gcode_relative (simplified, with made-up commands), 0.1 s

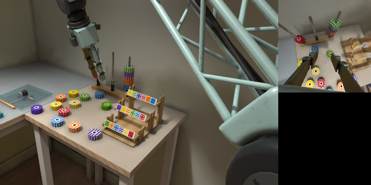R 819 -509 169, -12 -29 -95, -94 35 1, 61. Base. Camera 100 252 596, 48 -76 -44, -83 -56 7

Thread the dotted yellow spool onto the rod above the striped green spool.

G91 G1 X14.1 Y17.6 Z-8.3 A1.0 B-0.3 C0.6 S60.9
